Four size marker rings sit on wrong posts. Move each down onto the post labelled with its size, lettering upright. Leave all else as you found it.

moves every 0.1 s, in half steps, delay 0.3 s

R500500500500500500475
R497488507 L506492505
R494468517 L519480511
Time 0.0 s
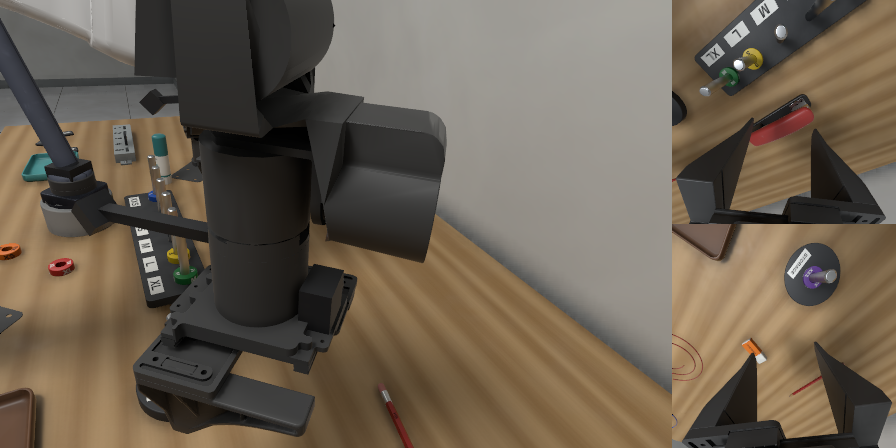C531 R479571305498600501526499597075 L468568384499600501526499597075

R489454530501492498500 L539470520
R481452546502476496500 L560462532495500496500
R478464554502460496500 L575474543
R480480554502448495500 L581490548499500497500
R481492551504440495500 L585496550
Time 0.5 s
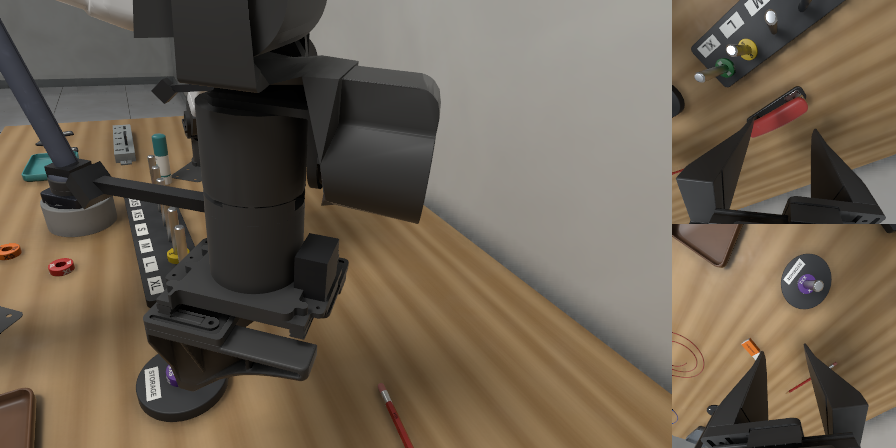C531 R477565310498600502519499598050 L475564388499600498524502597075

R479498552505438498500 L585496550499500497500
R478498554504436495500 L578498546499500497500
R478498554504436495500 L565502541501500498500
R480496554504436495500 L552504530501500498500
R481498555504438495500 L537502521
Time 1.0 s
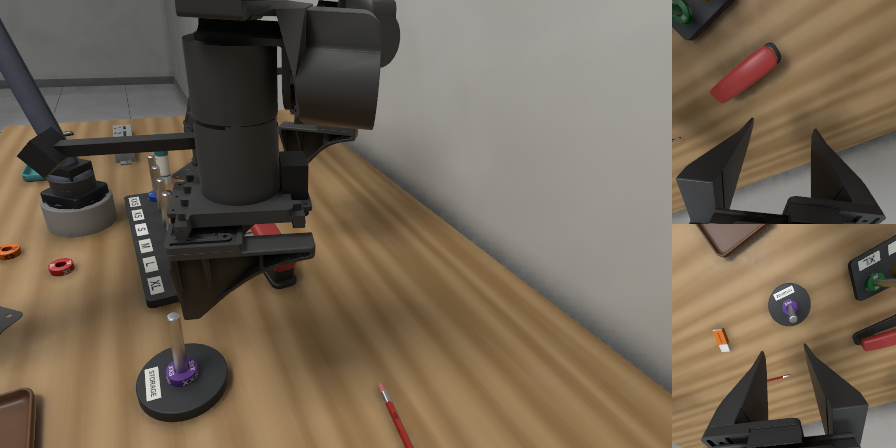C531 R472563323500600505470496595050 L495562400503600499526500597075

R479500556504438495500 L522500514
R478500554504438495500
R478500554504438495500 L505502502
R479498552505436494500 L504502502500500500500
R479500552505436494500
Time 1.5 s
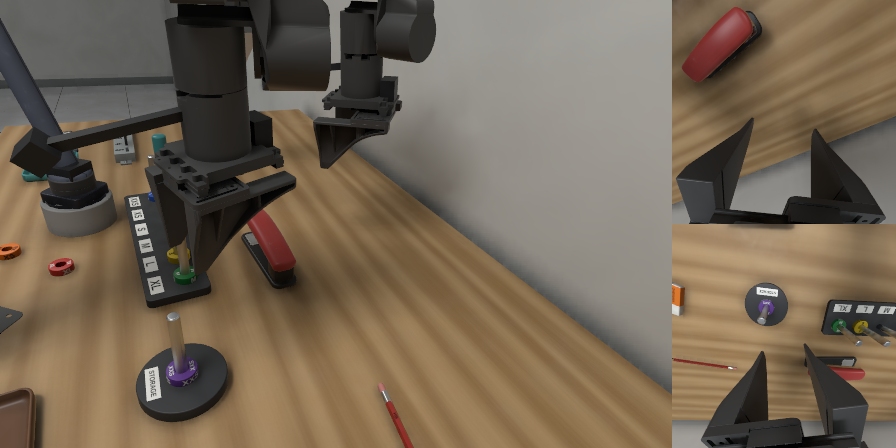C531 R467562335500600508428494569050 L502562405504600499526500597075

R480500554504436495500
R479500556504438495500
R478498554504438495500
R476498553504438495500
R478498554506436496500
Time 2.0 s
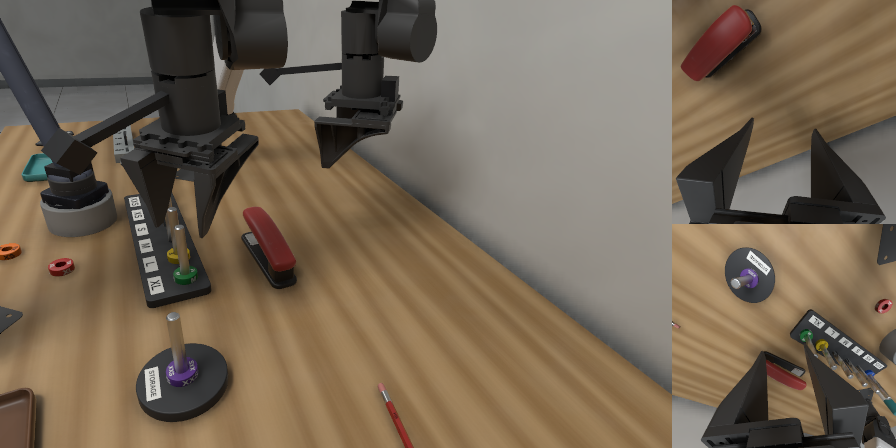C531 R461562350498599511401496516050 L503562405504600499526500597075

R478500549505440498500
R480500544503448497500
R482500534502460496500
R487500523503472499500
R492500514502484501500
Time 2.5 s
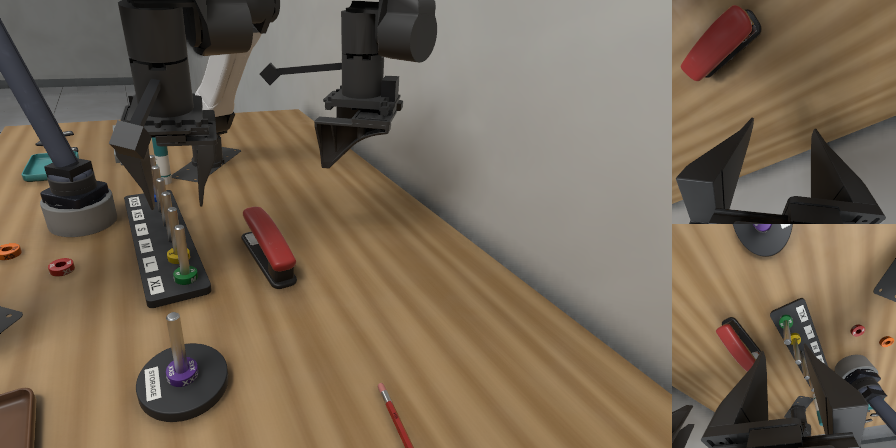C531 R457562361495599513405499469050 L503562405504600499526500597075

hold
hold
hold
R501518498
R502540495502500501500
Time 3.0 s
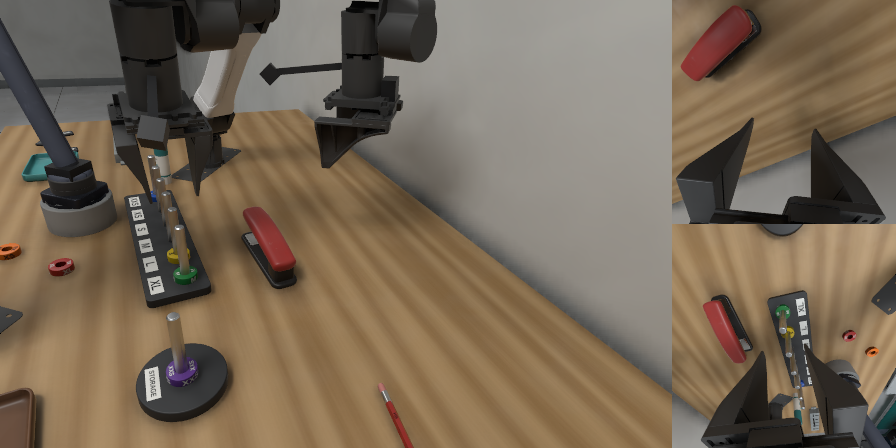C531 R455562365494599513411500454050 L503562405504600499526500597075

R501572492503498503500
R504592491502498505500
R502596495
R501590498
R498572499
R498554499500500500489
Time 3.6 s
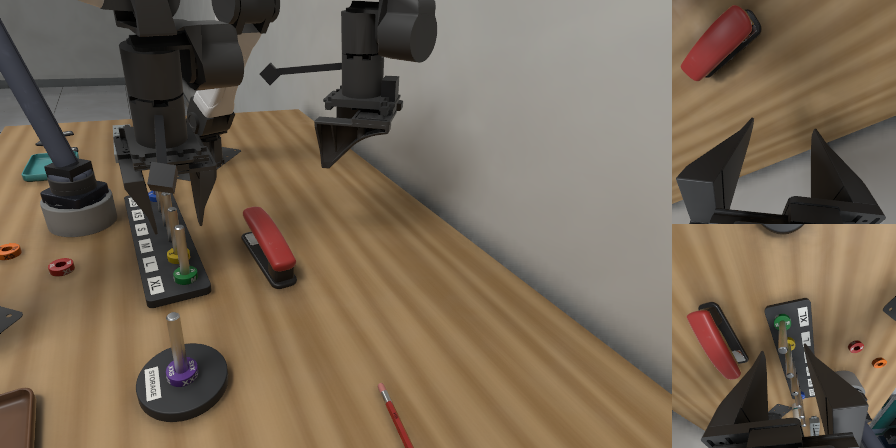C531 R455575364492599514412499453050 L503562405504600499526500597075

R500532500
R499518497
hold
R498506499
hold
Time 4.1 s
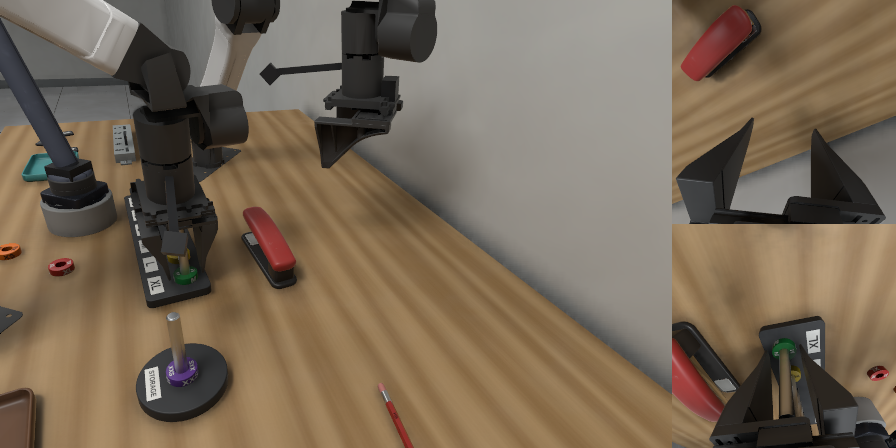C531 R455590364492599514412499453039 L503562405504600499526500597075

R501504498499500502487
hold
hold
hold
R500490500502500501496
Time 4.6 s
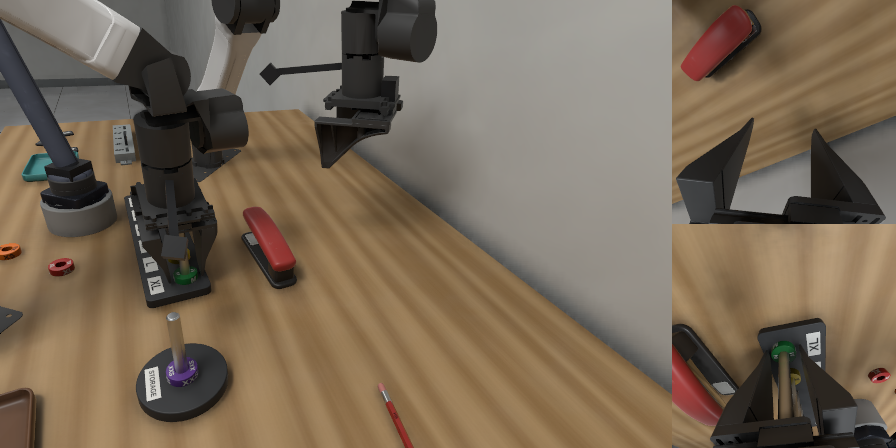C531 R455591363491599514412499453030 L503562405504600499526500597075

R500470500
R502442501501500498500
R499416502
R500404500
R500404500
R498422499
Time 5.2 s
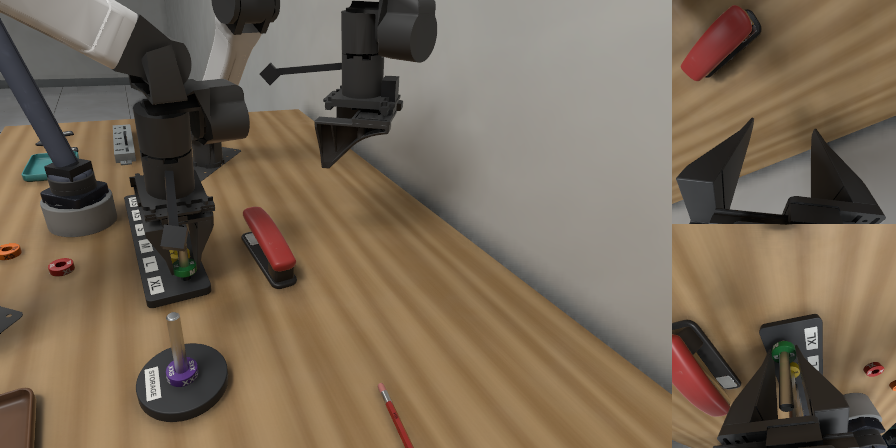C531 R455586363491599514412498453029 L503562405504600499526500597075

R497444501
R493466516
R483482543
R470494570498500499500
R461500581
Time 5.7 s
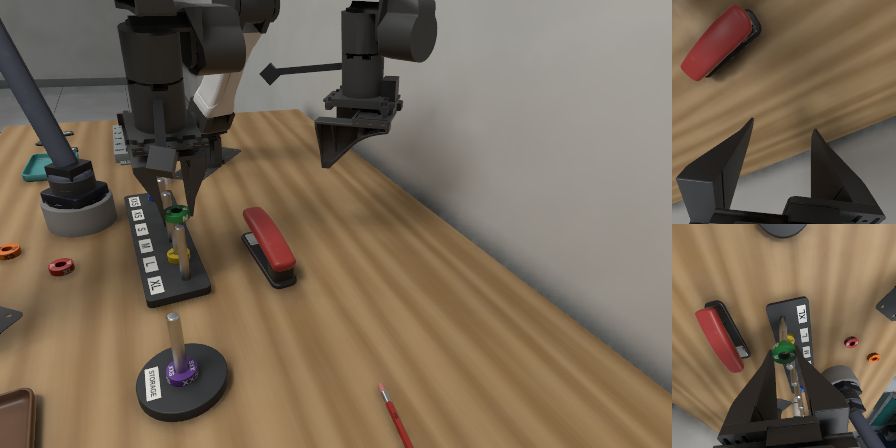C531 R455567363491599514412499453029 L503562405504600499526500597075

R461502581498500499500
R465504572
R476512553
R486522526498500499500
R493522510
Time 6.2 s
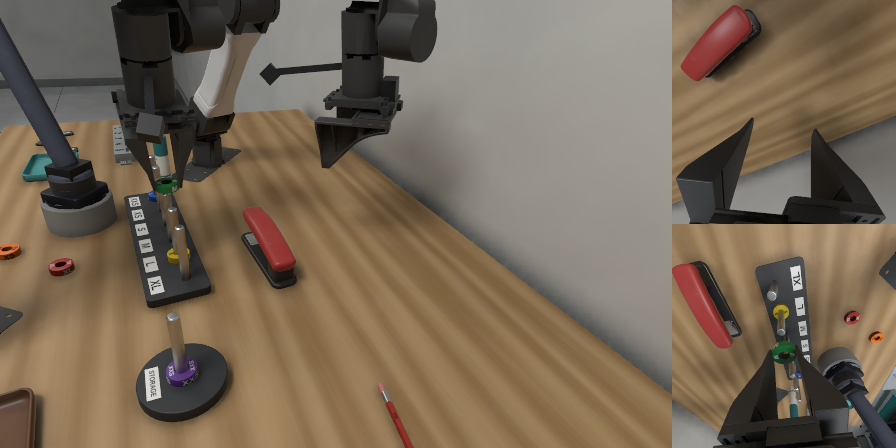C531 R447565379491599513412499453029 L503562405504600499526500597075

R497516501
hold
hold
hold
R504506500500500500500
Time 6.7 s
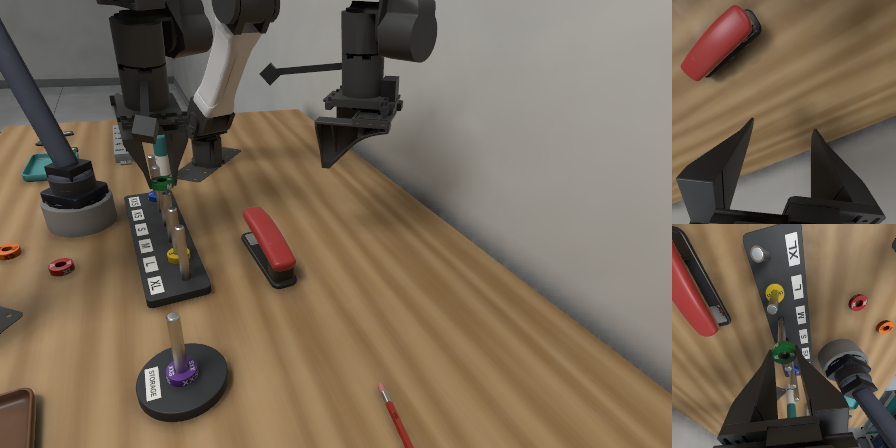C531 R443568385492599513412499453029 L503562405504600499526500597075

R507510499502500501500
R506514501
R504520502
R501524503
R499534502
R499556502
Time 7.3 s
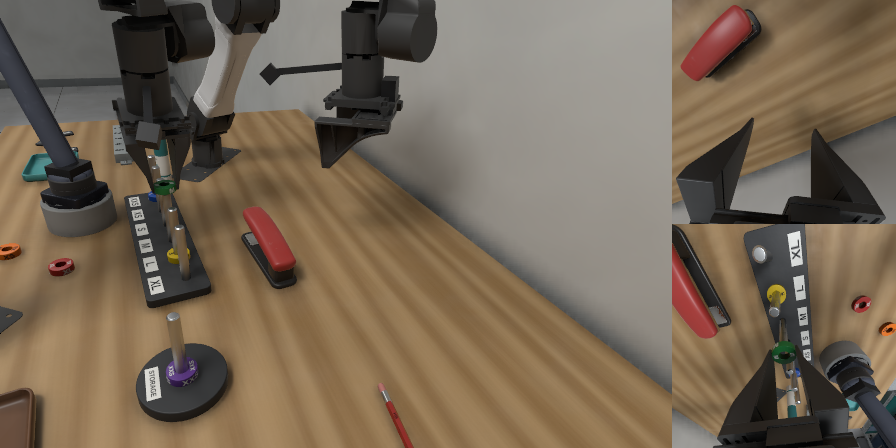C531 R444570385491599514412499453029 L503562405504600499526500597075

R499574502
R499580502
R499572502
R500550500
R500530500
